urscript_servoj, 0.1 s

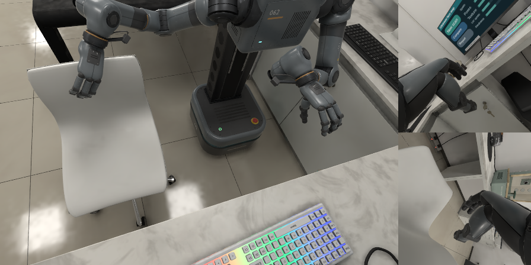R joints -41 32 81 112 -121 80 117, 149 -702 799, -19 -61 -77, 98 -11 -16, 59, tips 17 9 124, 27 84 125, 6 85 125, -16 85 121. L joints 30 13 -63 121 -39 -104 60, 478 -17 792, 54 17 -83, -83 -5 -55, 73, tips 17 -2 123, 28 -92 125, 6 -91 125, -17 -92 121. Torso joints 414. Camera 691 -553 1353, -44 24 -87, 31 95 11
servoj([-0.7152, 0.5499, 1.4220, 1.9561, -2.1187, 1.4041, 2.0496]) # right
rq_move(99) # right
set_thumb([0.017, 0.009, 0.124]) # right
set_index([0.027, 0.084, 0.125]) # right
set_middle([0.006, 0.085, 0.125]) # right
set_ring([-0.016, 0.085, 0.121]) # right
servoj([0.5209, 0.2352, -1.1031, 2.1179, -0.6785, -1.8162, 1.0469]) # left
rq_move(62) # left
set_thumb([0.017, -0.002, 0.123]) # left
set_index([0.028, -0.092, 0.125]) # left
set_middle([0.006, -0.091, 0.125]) # left
set_ring([-0.017, -0.092, 0.121]) # left
set_torso([0.414])

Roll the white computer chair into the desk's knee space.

servoj([-0.7035, 0.5608, 1.5153, 1.7713, -1.9802, 1.3545, 1.8378]) # right
rq_move(98) # right
set_index([0.027, 0.085, 0.125]) # right
servoj([0.5195, 0.2152, -1.0738, 2.1224, -0.7518, -1.7919, 0.9874]) # left
set_middle([0.006, -0.092, 0.125]) # left
